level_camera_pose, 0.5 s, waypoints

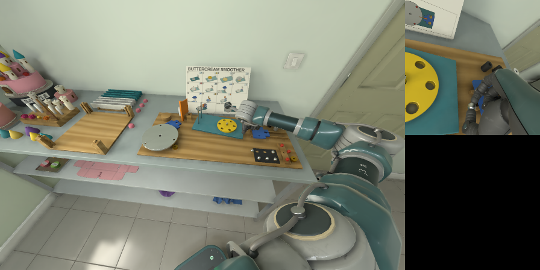R 234 508 515, 1 100 2, 70 -2 72, 2, tips 18 33 106, 19 58 108, 7 44 66, -10 40 59, -22 40 53. Base. Head -29 46. Camera 554, 0 72 69, 100 0 0
R559627379501600502570498572002t500500500i500500500m500500500r500500500l500500500 B500500500 E500500

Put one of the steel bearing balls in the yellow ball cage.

R546630393502600503572497570000t500501499i501495498m500501499r500501499l500501499 E501500
